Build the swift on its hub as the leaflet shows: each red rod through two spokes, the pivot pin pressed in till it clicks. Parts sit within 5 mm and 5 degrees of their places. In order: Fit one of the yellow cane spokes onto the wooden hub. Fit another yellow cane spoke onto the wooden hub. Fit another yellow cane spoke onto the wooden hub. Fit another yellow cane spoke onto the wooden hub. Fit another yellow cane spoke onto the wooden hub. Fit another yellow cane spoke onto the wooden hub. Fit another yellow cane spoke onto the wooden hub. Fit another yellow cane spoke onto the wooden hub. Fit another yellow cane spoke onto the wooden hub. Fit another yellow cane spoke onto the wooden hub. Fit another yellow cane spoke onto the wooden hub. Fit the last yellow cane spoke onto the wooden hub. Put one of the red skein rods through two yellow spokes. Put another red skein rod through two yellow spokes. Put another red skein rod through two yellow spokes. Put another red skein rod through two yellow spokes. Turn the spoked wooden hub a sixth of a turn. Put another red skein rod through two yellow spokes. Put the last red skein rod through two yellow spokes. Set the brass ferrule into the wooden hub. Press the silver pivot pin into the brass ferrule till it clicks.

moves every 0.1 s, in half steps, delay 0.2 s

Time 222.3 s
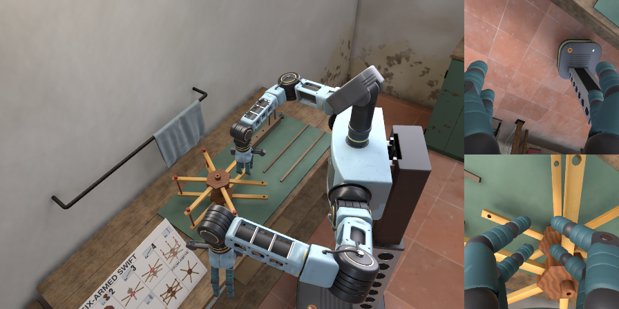C547 R484796509499600500477500403021t519481631i519518630m481518631r481482631e539735563 L472729362500600500518500598112t519566631i519434631m481434631r481566631e543689337

R537502634502518501500
R539504633502518501500
R539504633502516501500
R537502634502516501500
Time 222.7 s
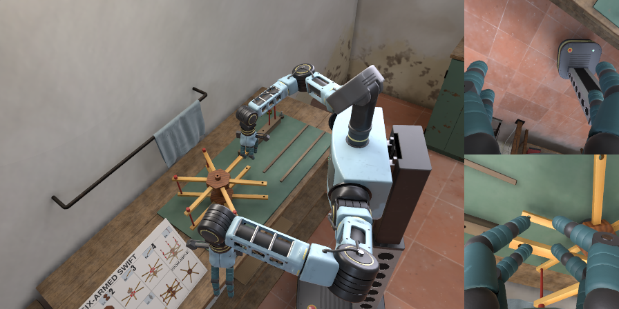C547 R490796531498600501468500405023t519480631i519519631m481519631r481481631e555734572 L473729363500600500518500598112t519566631i519434631m481434631r481566631e543689337

R537504634502518501500
R539504635503518503500
R537504634503518503500
R539504633503518503500
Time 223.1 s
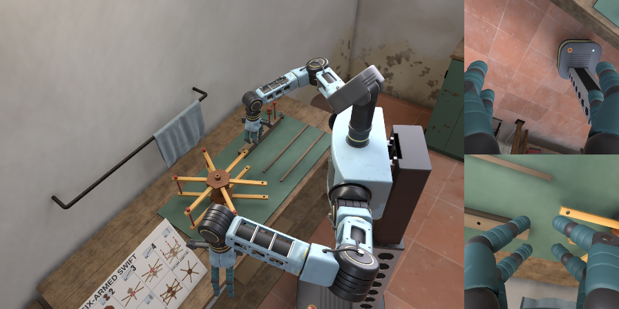C547 R496797553497600501459500409023t519480631i519519631m481519631r481481631e569731576 L473729363500600500518500598112t519566631i519434631m481434631r481566631e543689337

R539504633502516501500
R539504633502516501500
R539504633502518501500
R537506631503518503500
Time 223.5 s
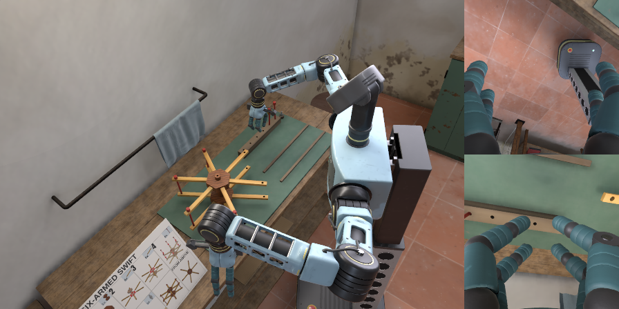C547 R501798576496600502450500413023t519480631i519519631m481519631r481481631e579729578 L473729363500600500518500598112t519566631i519434631m481434631r481566631e543689337

R537506631503518503500
R537508631504516501500
R535510627504514501500
R530510605504510501500
